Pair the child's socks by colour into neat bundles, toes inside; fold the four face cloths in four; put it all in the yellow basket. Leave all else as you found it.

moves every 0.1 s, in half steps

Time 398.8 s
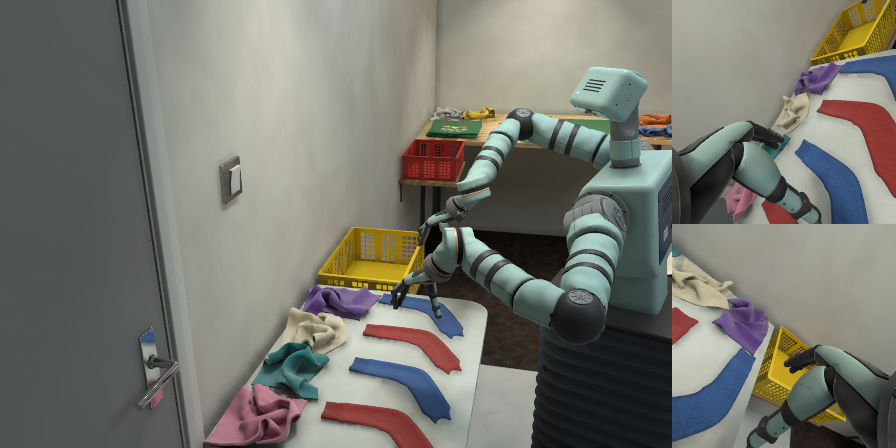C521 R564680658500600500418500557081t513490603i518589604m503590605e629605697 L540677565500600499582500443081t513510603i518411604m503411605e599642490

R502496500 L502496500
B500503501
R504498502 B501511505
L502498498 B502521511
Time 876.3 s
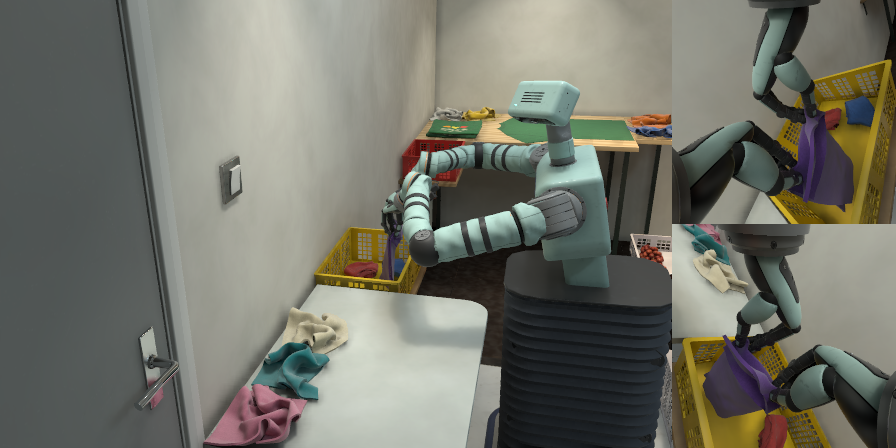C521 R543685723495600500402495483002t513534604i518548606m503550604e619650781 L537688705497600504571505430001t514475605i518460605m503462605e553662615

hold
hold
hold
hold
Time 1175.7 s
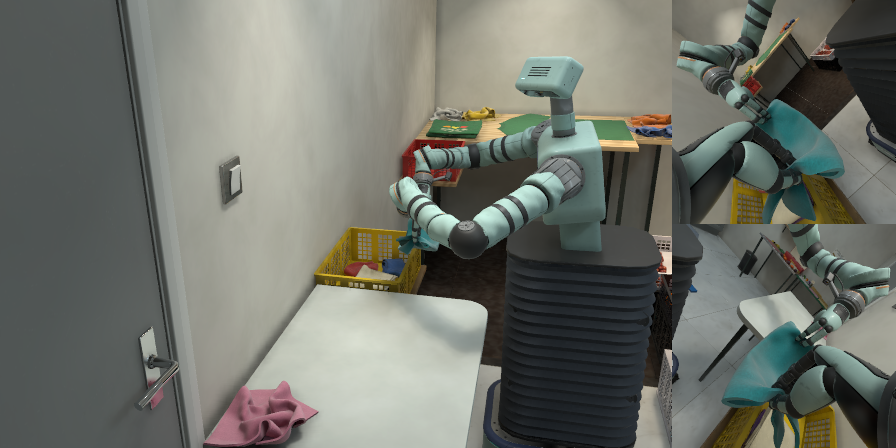C521 R565688731499600496471496404002t509528605i516542605m503543604e620658807 L555688695501600503471503404004t513474605i518458606m504457604e576655607

B500491500
B502497500
B511500500
B523500500
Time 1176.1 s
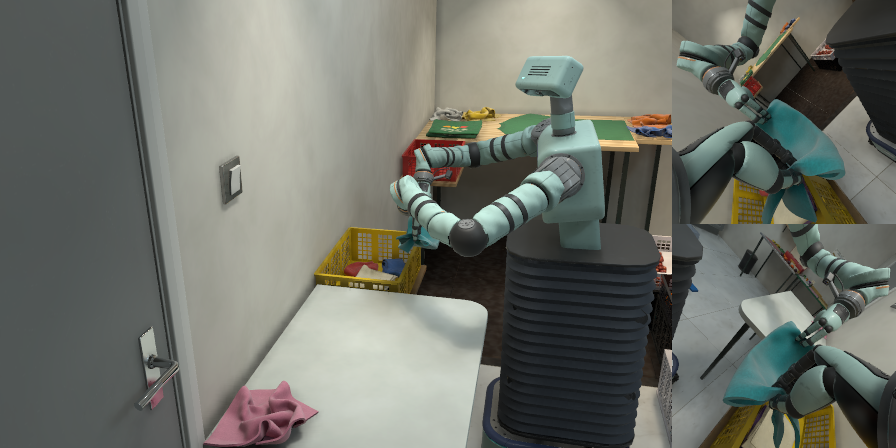C521 R565688733498600497471496404002t509528605i516542605m503543604e618658810 L554688697500600503471503404004t513474605i518458606m504457604e575655610

B535499500
B544498500
B550497501
B552497501
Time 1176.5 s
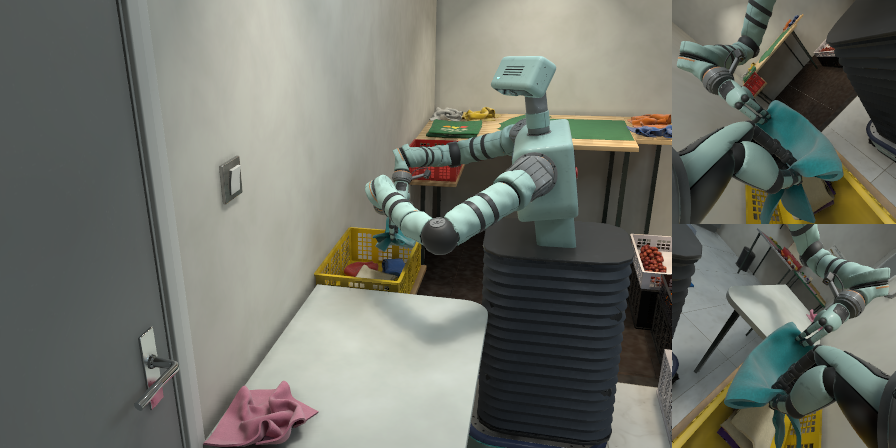C521 R546689740499600497471497404002t509528605i516542605m503543604e601658815 L535689704501600503472503404004t513474605i518458606m504457604e558655617

B551498500
B545498500
B536498500
B525499500
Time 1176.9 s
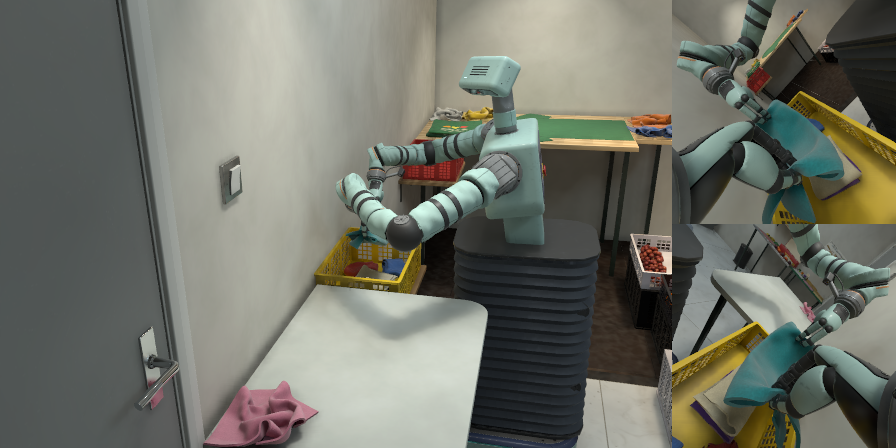C521 R527689746499600497471497404002t509528605i516542605m503543604e582658822 L516689710501600503472503404004t513474605i518458606m504457604e539655622

B512500500
hold
hold
hold
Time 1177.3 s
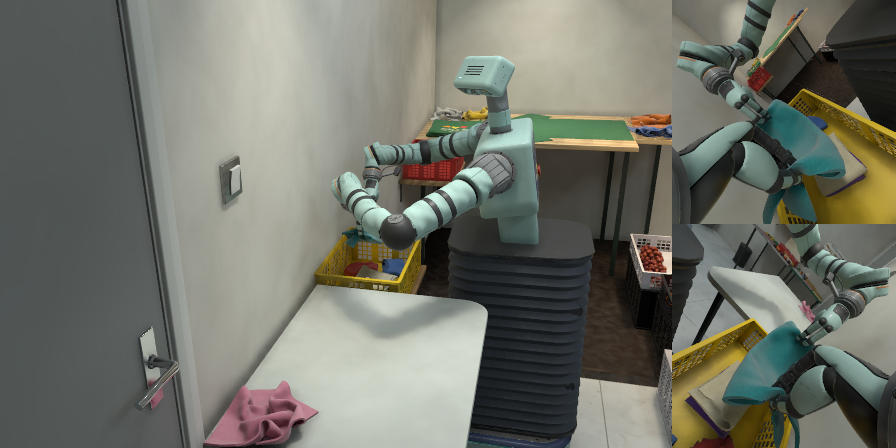C521 R525688747499600497471497404002t509528605i516542605m503543604e579658823 L514688711501600503472503404004t513474605i518458606m504457604e536654623

hold
hold
hold
hold
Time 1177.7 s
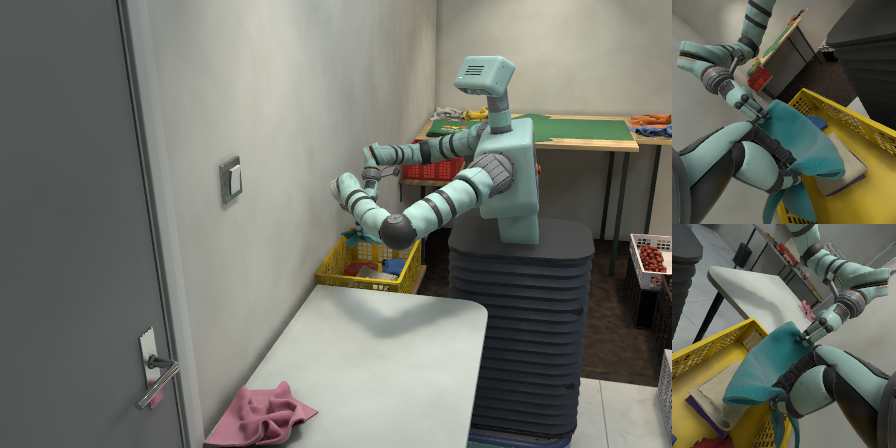C521 R524689747499600497471496404002t509528605i516542605m503543604e579658823 L513689711501600503472503404004t513474605i518458606m504457604e536655624

hold
hold
hold
R500510498
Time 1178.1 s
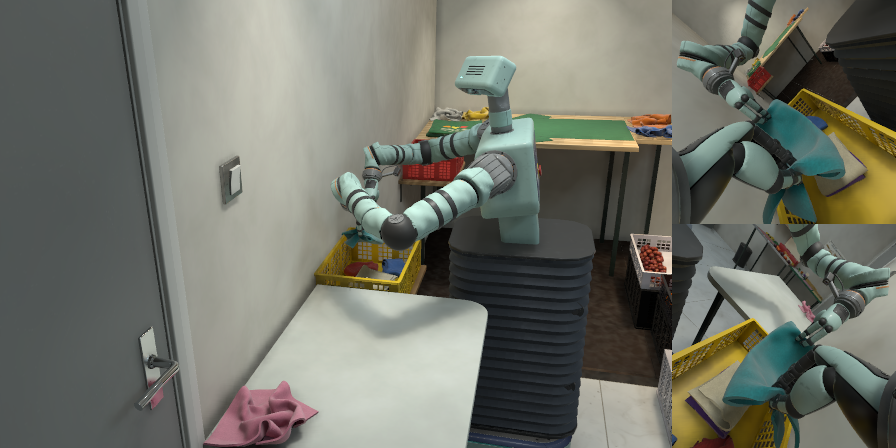C521 R525688747499600497471497404002t509528605i516542605m503543604e579658823 L514688711501600503472503404004t513474605i518458606m504457604e536655624

R502522496 L502500500
R502534496 L504504500
R499542494 L506506499
R499552492 L504510500
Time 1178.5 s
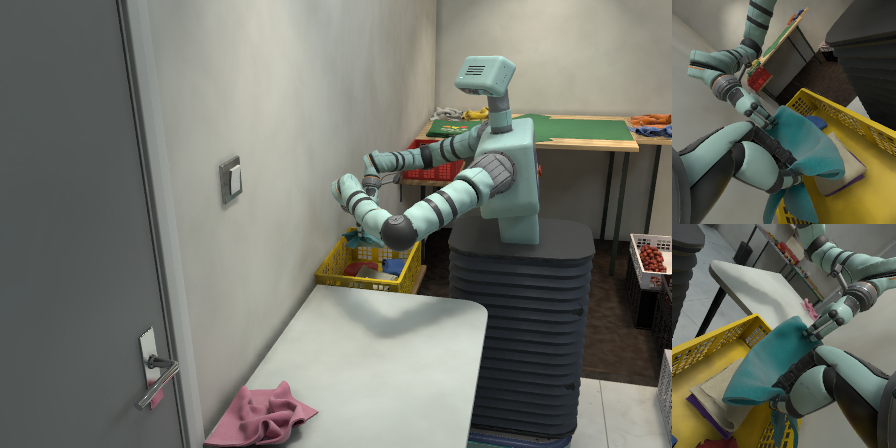C521 R524696746499600497471497404002t509528605i516542605m503543604e580662821 L514690711501600503472503404004t513474605i518458606m504457604e537655623

R499556492 L504514500
R499558494 L504516500500502500500
R500558496 L502516502
R498558496 L502518504
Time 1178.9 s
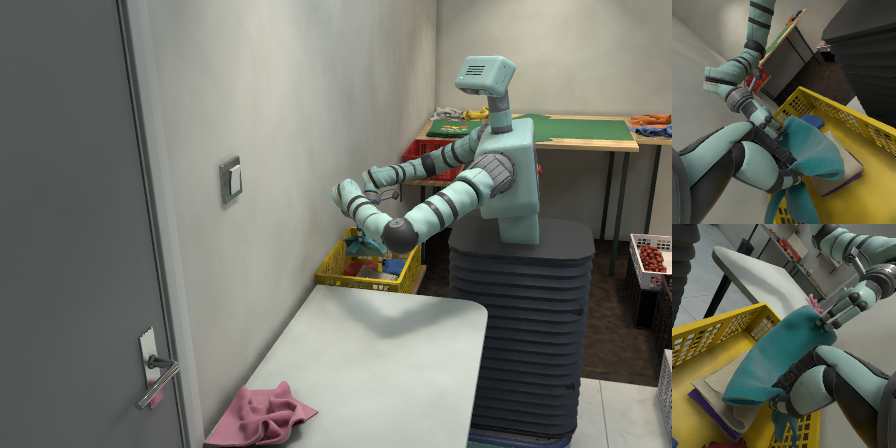C521 R523710744499600497471496404002t509528605i516542605m503543604e582670818 L514694711501600503471503404004t513474605i518458606m504457604e537658624

R498558496 L503520508
R498554496 L503522512
R494546499 L503522512
R496536498 L505516512
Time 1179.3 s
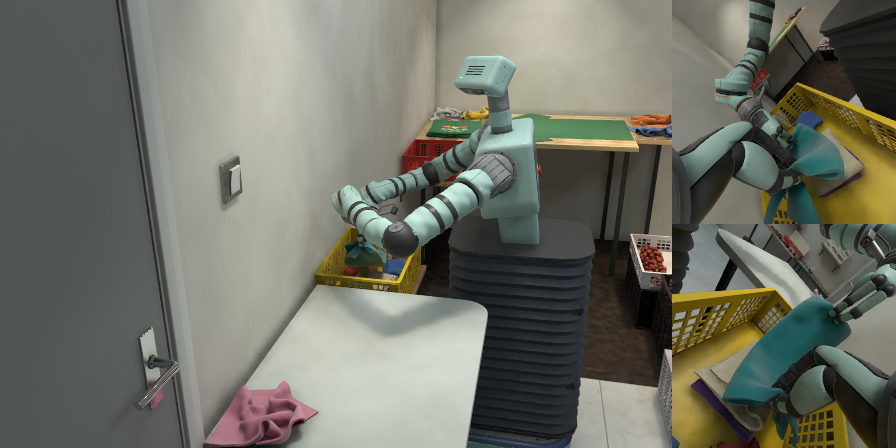C521 R522723743499600497471496404002t509528605i516542605m503543604e583676813 L515699713501600503471504404004t513474605i518458606m504457604e538661626

R498526500 L505512510
R500512502 L502506504
hold
R502496500
hold
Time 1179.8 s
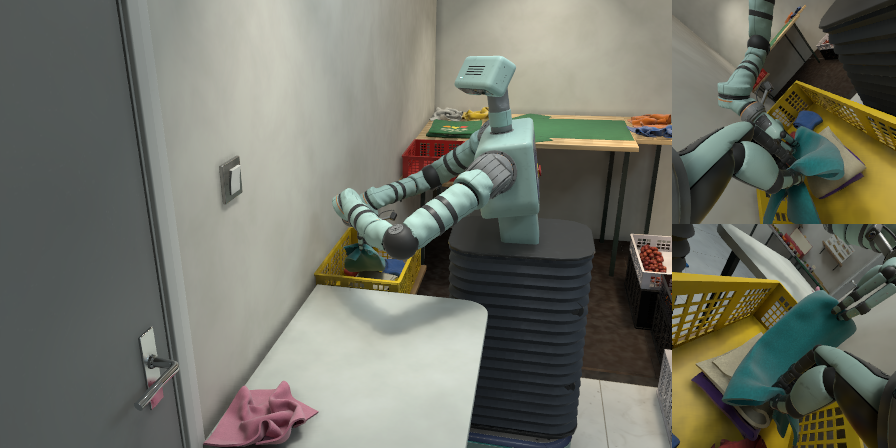C521 R521727743499600497471497404002t509528605i516542605m503543604e584678812 L515702714501600503471503404004t513474605i518458606m504457604e538663627

hold
hold
L502496502
R502496502 L502496504
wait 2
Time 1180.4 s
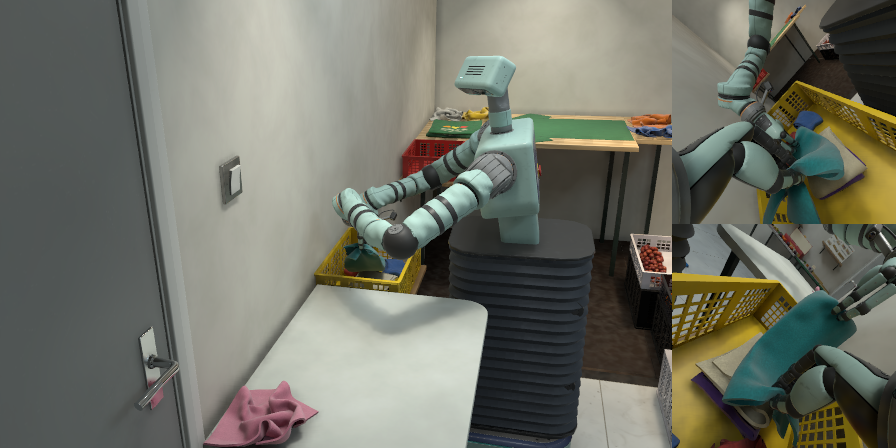C521 R521726744499600497471496404002t509528605i516542605m503543604e584678812 L515702714501600503471503404004t513474605i518458606m504457604e538663627

hold
R505506493 L504498496
R506518485 L505502493
R508524481 L505506493
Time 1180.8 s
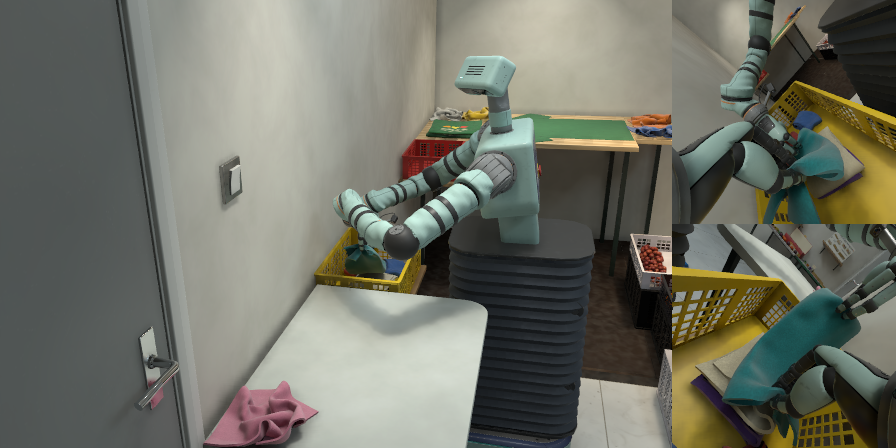C521 R522730741499600497471496404002t509528605i516542605m503543604e584679811 L515702713501600503471503404004t513474605i518458606m504457604e538663626

R508526479 L505512491
R508524481 L505518493
R508518485 L504524498
R505512491 L504530502
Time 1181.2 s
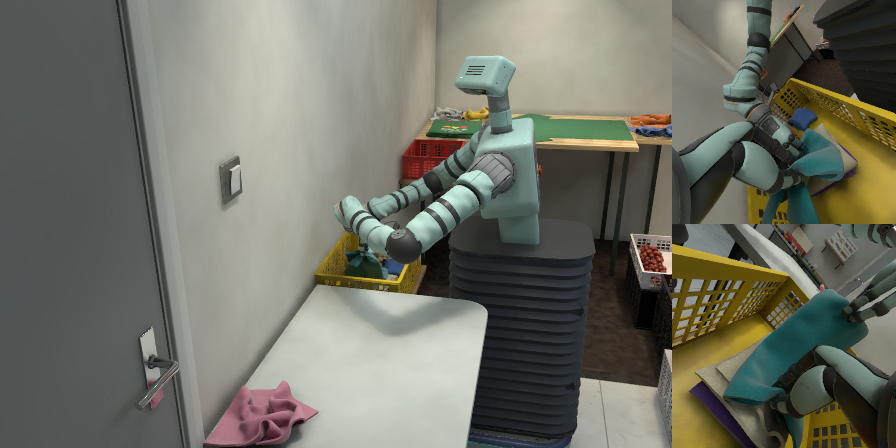C521 R523735738499600497471497404002t509528605i516542605m503543604e585682807 L516708712501600503471504404004t513474605i518458606m504457604e540665625

R504506496 L504530504
R504502498 L502528504
L505522506
R502498500 L504510504
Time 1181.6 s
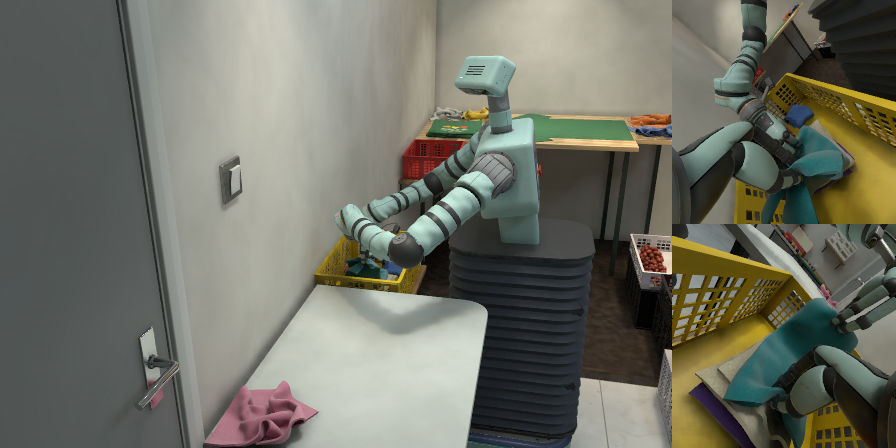C521 R524736737499600497471497404002t509528605i516542605m503543604e585683806 L516714713501600503471503404004t513474605i518458606m504457604e541669627

hold
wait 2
R502496504
R503496506t505515495i501495497m500500499
R503498506t504499499i502510500m500512501
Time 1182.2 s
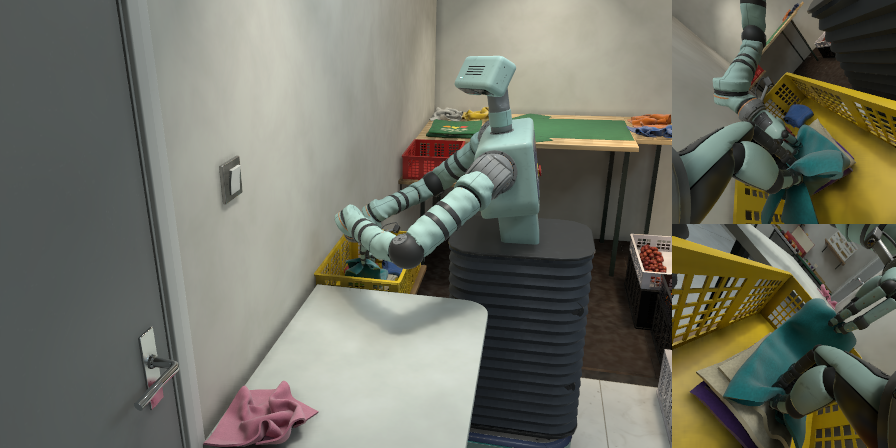C521 R524736738499600497471497404003t509528605i516543605m503543604e585683807 L516714713501600503471503404004t513474605i518458606m504457604e541669627

R505498506t503488500i502522501m500518501
R505496506t503485500i501520499m501517500
R503496506t501487500i500514499m501512500
R503496506t500495500i500504499m500505500
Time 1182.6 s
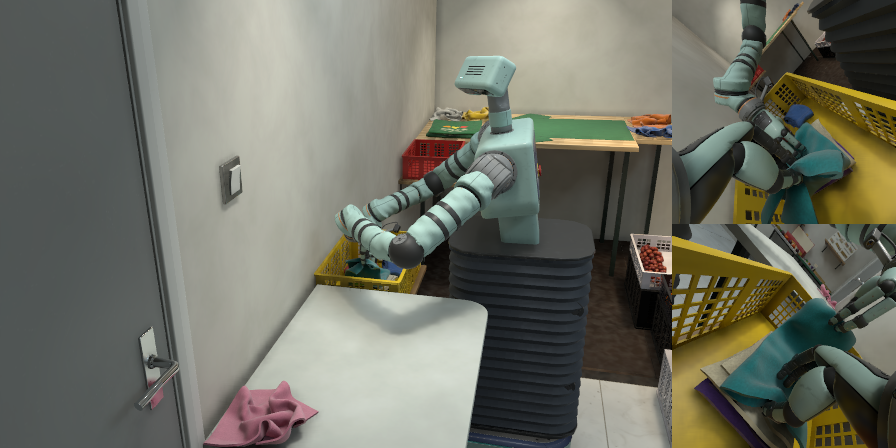C521 R524736739499600497471497404035t513516604i518564605m504563605e586683808 L516714713501600503471503404004t513474605i518458606m504457604e541669627

R505496506
R505496506
R503498506
R503498506
